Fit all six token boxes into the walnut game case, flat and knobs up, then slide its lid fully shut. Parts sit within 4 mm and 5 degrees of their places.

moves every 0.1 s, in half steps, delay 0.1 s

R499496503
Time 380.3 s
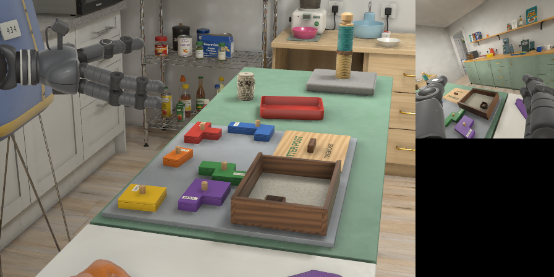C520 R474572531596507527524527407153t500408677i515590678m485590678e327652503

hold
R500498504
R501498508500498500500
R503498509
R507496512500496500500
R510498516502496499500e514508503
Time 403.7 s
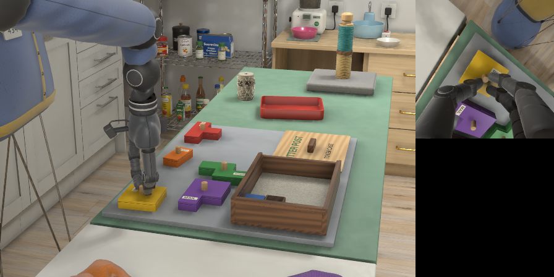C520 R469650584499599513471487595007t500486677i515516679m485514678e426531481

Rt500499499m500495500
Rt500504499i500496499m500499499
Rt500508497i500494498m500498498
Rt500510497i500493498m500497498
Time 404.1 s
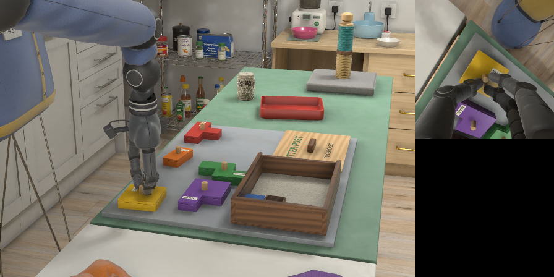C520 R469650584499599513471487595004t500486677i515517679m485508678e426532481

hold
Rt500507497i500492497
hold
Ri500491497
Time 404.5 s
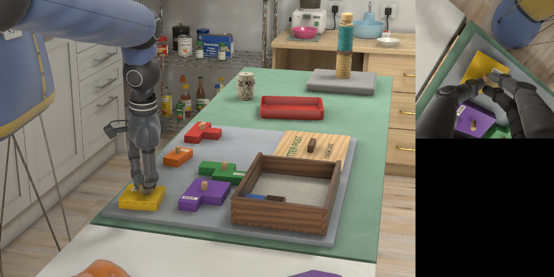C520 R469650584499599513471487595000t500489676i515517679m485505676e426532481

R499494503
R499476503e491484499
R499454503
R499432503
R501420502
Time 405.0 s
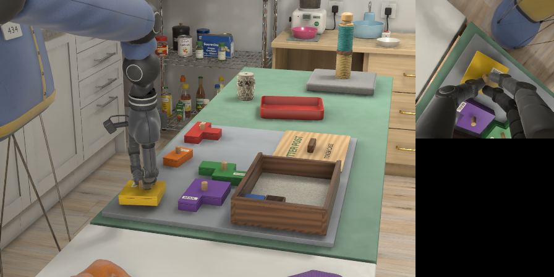C520 R469646584500599513471487595000t500489676i515517679m485505676e425528481

R518422502498502501500e486458503
R539436503e502462512
R574462505498504501500e527478522
R605484506500506500500e548494531
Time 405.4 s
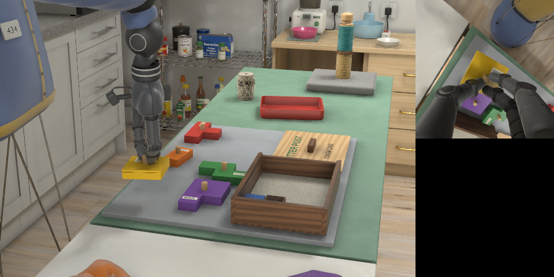C520 R473631584500599513472488595000t500489676i515517679m485505676e423520482

R622498506500506500500e558496536
R628498506500506500500e562496541
R627498504499506498500e561498544
R624498506499508496500e558502543
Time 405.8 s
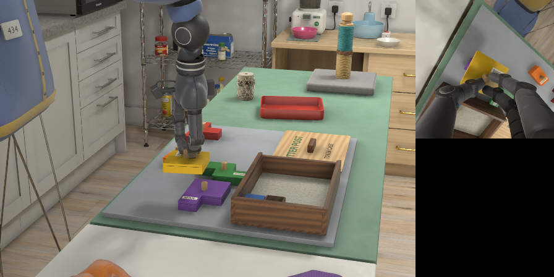C520 R497629585499599513476487596000t500489676i515517679m485505676e435517491

R625498505499508496500e562504547
R625498505499506496500e564504553
R617498504499506498500e557504550
R604500504499506496500e552506549
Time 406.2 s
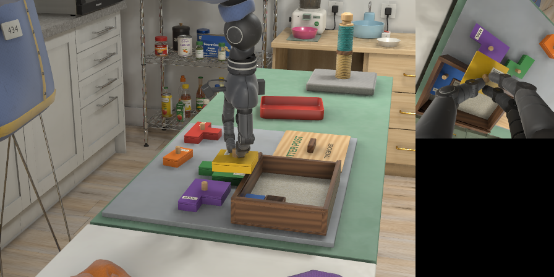C520 R521629585500599513480487597000t500489676i515517679m485505676e448517501

R572506504499504496500
R539510503
R515506501
Rt500506498i500490496
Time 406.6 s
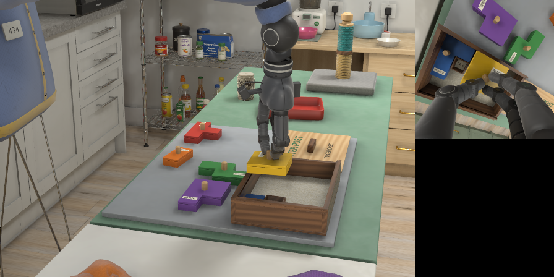C520 R540631586501599513483488598000t500489676i515517679m485505676e457518509

R499498503
hold
hold
R498502505496502501500
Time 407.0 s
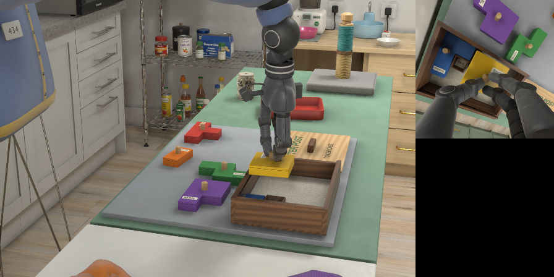C520 R541632586502599513483488598000t500489677i515517678m485505676e457519510

R498506507494502502500
R498512507
R499518503498500501500
R498524501
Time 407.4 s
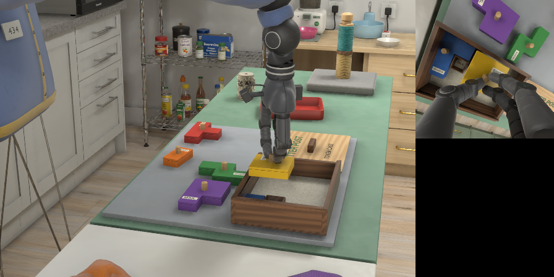C520 R541633587501599510484490598000t500489677i515517678m485505676e459519512

R499524503
R499522503
R499518503
R497514503
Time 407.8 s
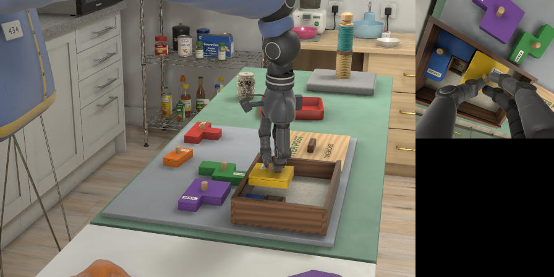C520 R541639586501599510484490598000t500489677i515517678m485505676e460522512

R497510503
R498512501e506506504
R500514500
R499516503
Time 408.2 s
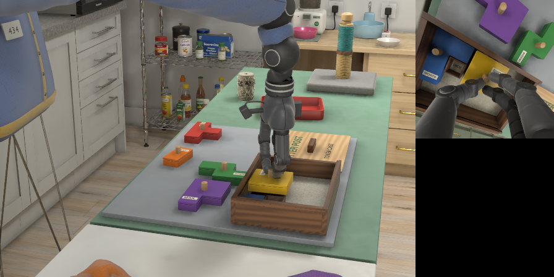C520 R541643586501599510484490598000t500489677i515517678m485505676e461524512

R499518503
R496516501
R494510500
R493504498
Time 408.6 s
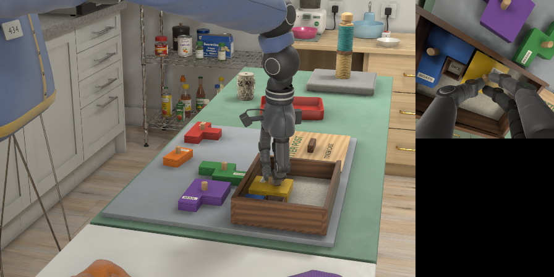C520 R541647586501599510484490598000t500489677i515517678m485505676e461526512

R495502498
R496500500
R497500503
R499500503
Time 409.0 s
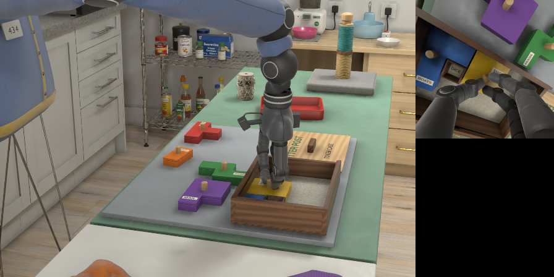C520 R540648586501599510484490598000t500489677i515516678m485505676e461527511

hold
hold
R499500503500494500500t500503499i500495499
R499500503500490500500t500499500i500499500
Rt500498500i500501500m500502500
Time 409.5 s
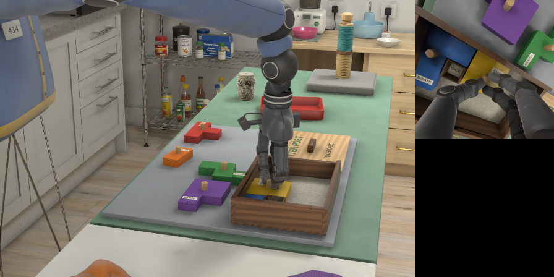C520 R540648586501599510481490598000t500489677i515517678m485505676e461527511

R499494503t500497500i500503500m500503500
R499474503t500496500i500504499m500505500
R497450503t500490500i500508499m500511501
R496428506t500488500i500509500m500515502e491462503
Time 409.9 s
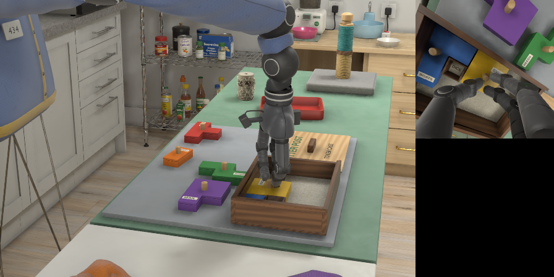C520 R540645586500599510480490597007t500485677i515520678m485509676e461526511

R494424513i500505500m500513502
R487442539i500500501
R476468568502500499500i500498500m500504500
R466488598501502497500e522500526
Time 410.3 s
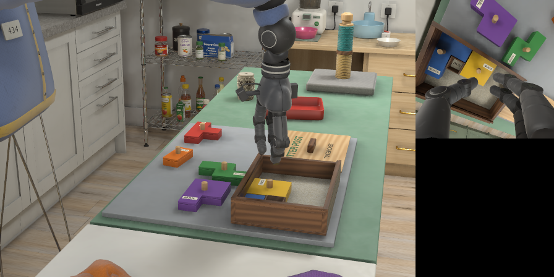C520 R538632591501599510479490597028t500474677i515526678m485523678e459518512

R457496616501504497500e530502534
R453498628503504497500m500501500e535504543
R453498628e537510544
R454496625506502498500e537508548
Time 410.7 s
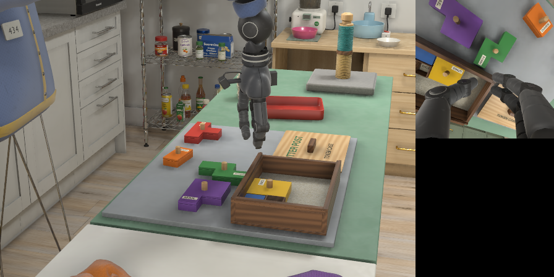C520 R530632615504599512482489598028t500474677i515525678m485524678e465517520

R454496625506504498500e539508554
R453498626506504498500e541508559
R453498626503502497500e543508565
R454498625503502497500e543512571
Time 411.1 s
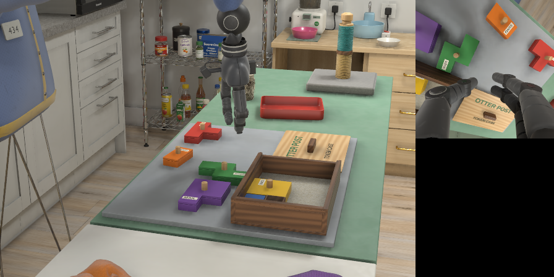C520 R521632641506599514484487598028t500474677i515525678m485524678e473518532

R453498626504504499500e542510578
R454498625506504498500e539508582
R454498625505502496500e538506586
R454498624505502496500e536508591
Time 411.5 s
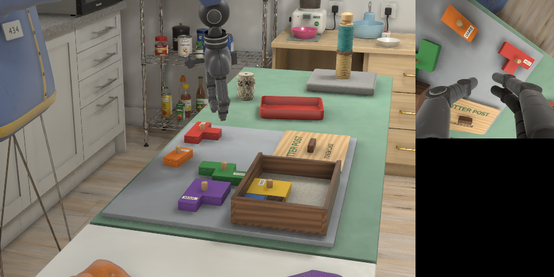C520 R512632664508598516486485598028t500474677i515525678m485524678e482518550

R455502621e534512592
R463524597504502499500e528528577
R475544567504502499500e523540558
R487554535e517544530
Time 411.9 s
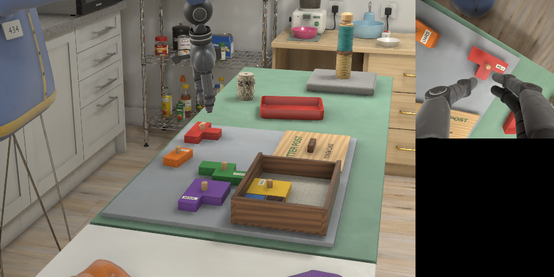C520 R503635690510598518487483598028t500474677i515525678m485524678e489520570

R494548513
R496530501
R498508501
hold
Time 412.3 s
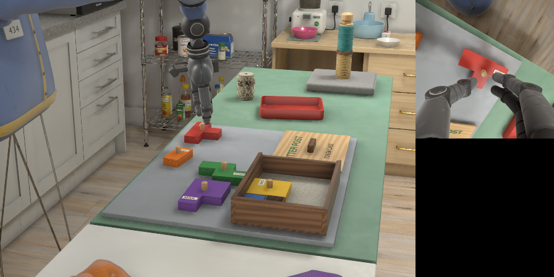C520 R502644692510598519487482598028t500474677i515525678m485524678e492527574

hold
R500512504t500504500i500496500m500496500
R500526504t500505500i500495500
R500532504500502500500t500505500i500495500m500496500
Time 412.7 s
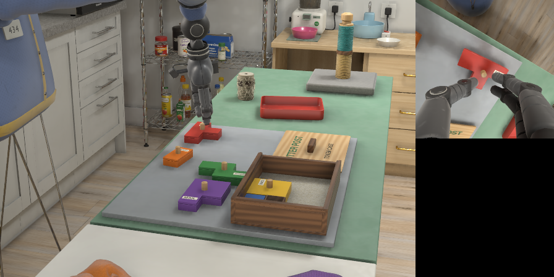C520 R502646693510598519487482598025t500476677i515523678m485523678e492528574

R501526502t500505500i500495500m500496500
R498516501t500505500i500495500m500496500
Rt500505500i500495500m500496500
Rt500504500i500498500m500496500
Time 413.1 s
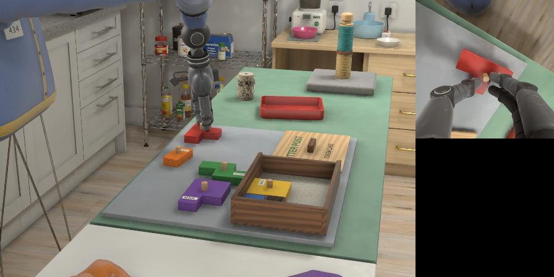C520 R502650693510598519488482598014t500482676i515518678m485519678e493532575

Rt500504500i500500499m500496500
Rt500504500m500496500
Rt500504500m500495500
Rt500504500m500495500
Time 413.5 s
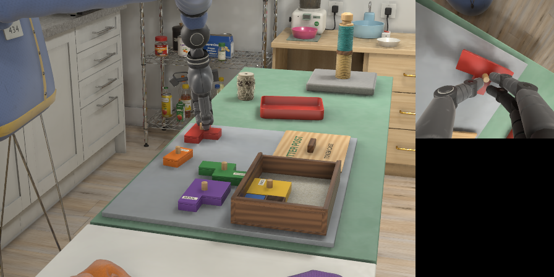C520 R502650693510598519488482598006t500487676i515518678m485514678e493532575

Rt500499500m500495500
Ri500499500m500495500
Rt500502499i500497499m500499499
Rt500506498i500495498m500498498
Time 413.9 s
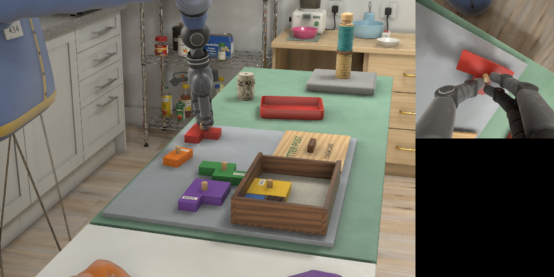C520 R502650693510598519488482598003t500488676i515519678m485508678e493532575

Rt500509497i500494498m500498498
Rt500507497
R499494503t500506498
R499478503i500493498
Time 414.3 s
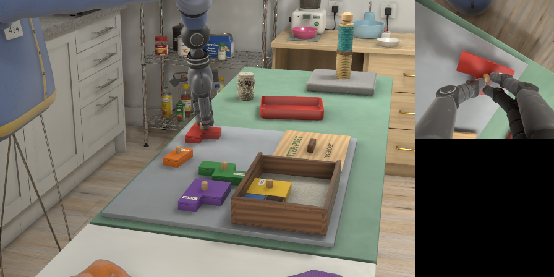C520 R502650693510598519488482598000t500491676i515519678m485506676e493532575

R499458503e494472500
R499436503m500498500e490454495
R498422501499498498500
R503422490500492500500
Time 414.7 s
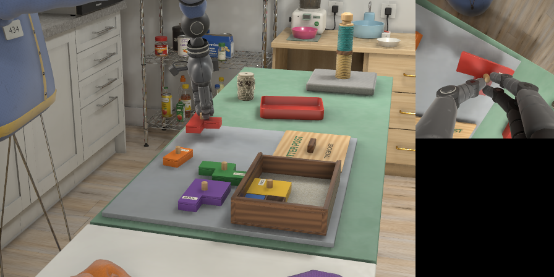C520 R502641693511598519488482598000t500491676i515519678m485506676e492526574

R509434478498484501500
R519460454498468501500
R528482432500452500500e475490422
R536496412501440502500e470492413
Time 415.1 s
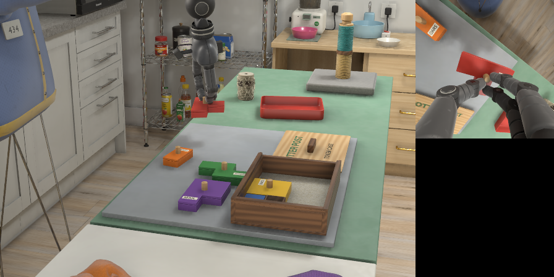C520 R505629686508598520471483594000t500491676i515519678m485505677e488518567

R541498402501432502500
R543498401500430500500
R542498399500428500500i500492497m500499499
R544498399498426501500e475474460
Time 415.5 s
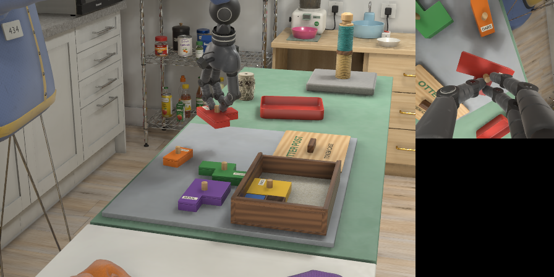C520 R514629665497598522430482569000t500491676i515519678m485505677e482516550

R542498399498428501500e477464477
R542496399499428498500
R543498397499426498500
R544498394497424499500
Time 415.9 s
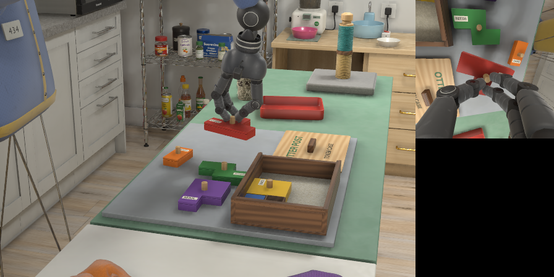C520 R521629646487598518407482531000t500491676i515519678m485505676e476510543

R545498396497424499500e493454526
R543498397497424499500e493448534
R543496397497424499500
R542496395497422499500
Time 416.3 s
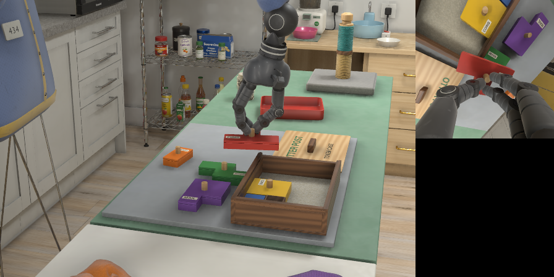C520 R531630623480598509404482478000t500491676i515519678m485505676e473500546

R543498390497422499500
R543498390497422499500
R545498390497420497500
R545496392497420497500
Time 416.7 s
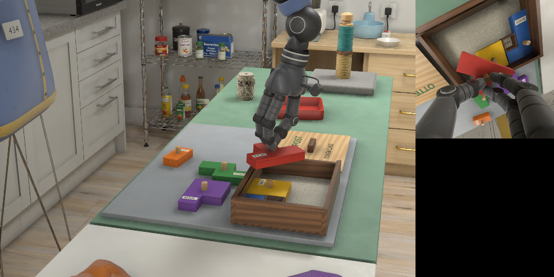C520 R542629596479598496436483425000t500491676i515519678m485505676e472492553

R543496390497420497500e501496508
R541496398497424499500e502522476
R533500411497436499500e504538458
R525502433497452499500e503536461
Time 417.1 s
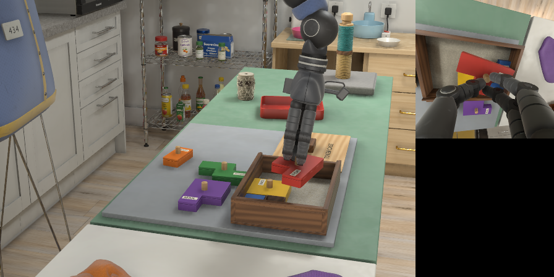C520 R551629573485598485485483403000t500491676i515519678m485505676e471490553

R515506460497468497500e504532471
R506510483497482499500e506528483
R502506495497492499500
hold
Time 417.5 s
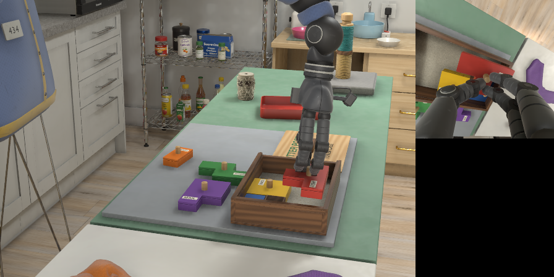C520 R554631565489598482505482402000t500491676i515519678m485505676e471495546

hold
hold
hold
R500502504497502499500e510516503
R501506508496504500500e516528503
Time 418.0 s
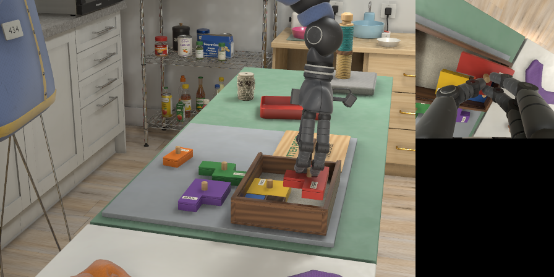C520 R554631565490598481505482402000t500491676i515519678m485505676e471496546

R501512508e516536498
R500518504e514536493
R497524503
R497524503
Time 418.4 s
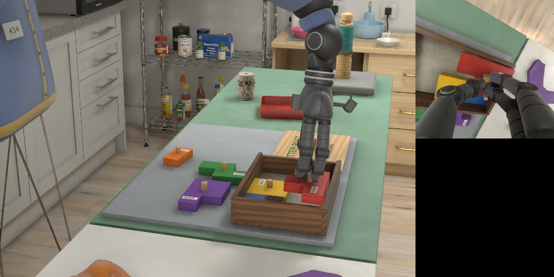C520 R555635565489597480503480402000t500491676i515519678m485505676e473500545

R501522502
R504516500
R503514501e510526498
R500512500e509532490
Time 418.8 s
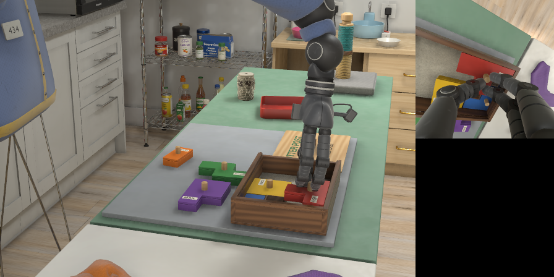C520 R555640565489597480503480402000t500491676i515519678m485505676e475504545

R498512501e509534488
R499512503e507532491
R499518503e509530497
R499520503e511526500
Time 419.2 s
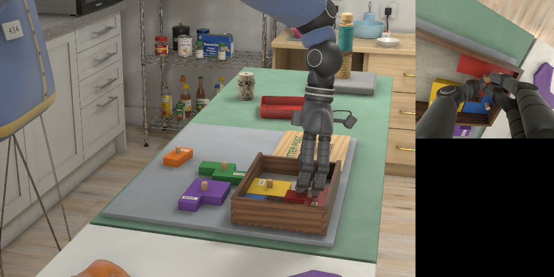C520 R555644565489597480503480402000t500491676i515519678m485505676e476509542

R499514503
R496510501
R496506500
R497502499
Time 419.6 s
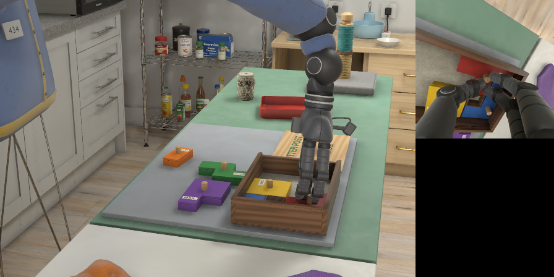C520 R555647565489597480503480402000t500491676i515519678m485505676e476512542

R498500501
R498500501
hold
hold
R499500503500496500500t500503499i500496499
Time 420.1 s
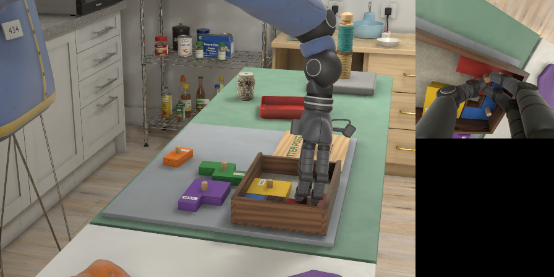C520 R555648565489597480503480402000t500491676i515519678m485505676e476512541

R499500503500490500500t500499500i500499500m500499500
R498498501t500498500i500501500m500502500
R498492501t500497500i500502500m500503500
R498474501t500496500i500504500m500505500
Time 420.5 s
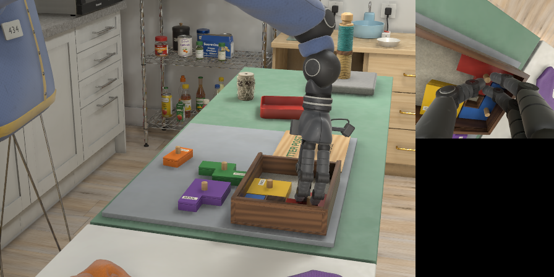C520 R555648564490597479508480402001t500490676i515520678m485506676e476512541

R497450503t500489500i500508500m500511501
R496428506500498500500t500486501i500509500m500515502
R491422512500496500500i500504500
R476442528502488499500i500499500m500508501
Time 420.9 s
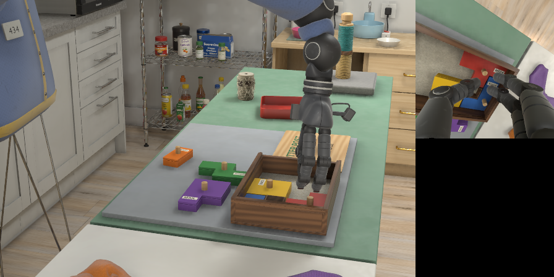C520 R555637565491597479509480402023t500478676i515528678m485518677e474507541

R460468547506478500500i500496500m500504500
R439488571511466500500
R424494590512458498500
R417496599514454497500e474478475
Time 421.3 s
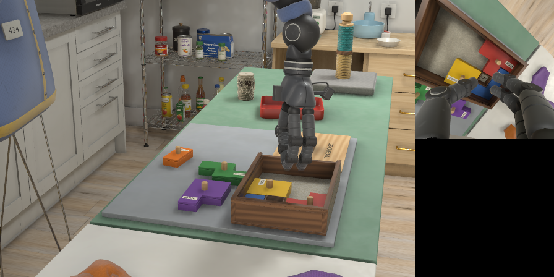C520 R545632576495598483527485405028t500474677i515525678m485524678e469499537

R413494605514452497500
R412496603511450496500
R416498601511452494500
R417500599511454494500
